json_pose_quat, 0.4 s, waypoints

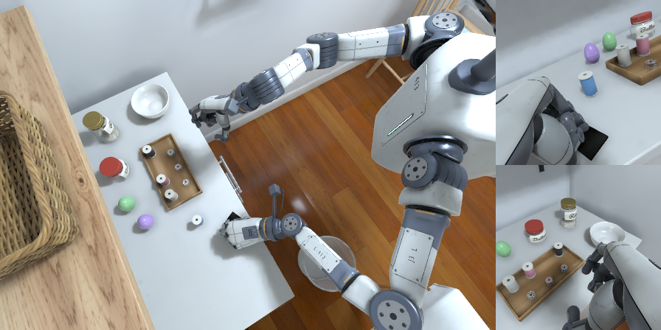R 562 158 1004, 18 50 -85, 94 -34 0, 30, tips 16 16 107, 16 78 107, 6 44 74, -10 40 66, -22 39 59. L 460 356 833, 49 -10 -87, -75 -55 -36, 0, tips 21 -44 80, 18 -45 124, 6 -43 75, -10 -40 66, -22 -38 60. Camera 375 409 1607, 9 -31 -95, -97 -26 -1
{"right": {"position": [0.562, 0.158, 1.004], "rotation": [0.161, -0.788, -0.550, -0.227], "gripper": 0.030, "thumb": [0.016, 0.016, 0.107], "index": [0.016, 0.078, 0.107], "middle": [0.006, 0.044, 0.074], "ring": [-0.010, 0.040, 0.066], "little": [-0.022, 0.039, 0.059]}, "left": {"position": [0.460, 0.356, 0.833], "rotation": [0.078, -0.845, 0.468, -0.246], "gripper": 0.000, "thumb": [0.021, -0.044, 0.080], "index": [0.018, -0.045, 0.124], "middle": [0.006, -0.043, 0.075], "ring": [-0.010, -0.040, 0.066], "little": [-0.022, -0.038, 0.060]}}

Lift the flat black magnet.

{"right": {"position": [0.562, 0.158, 1.003], "little": [-0.021, 0.039, 0.059]}, "left": {"position": [0.498, 0.316, 0.830], "rotation": [0.066, -0.848, 0.468, -0.240], "index": [0.016, -0.048, 0.125], "middle": [0.006, -0.043, 0.076], "ring": [-0.010, -0.040, 0.067], "little": [-0.022, -0.038, 0.059]}}
